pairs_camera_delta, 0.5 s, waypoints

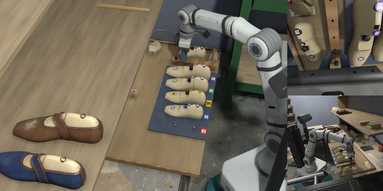R 180 -170 1952, -1 72 70, -23 68 -70, 24. Base. Camera 1293, 0 -72 -70

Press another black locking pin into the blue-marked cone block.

position x=+0 y=+1 z=+0 rotation rx=+0.0 ry=-0.1 rz=+0.0 grip=-23
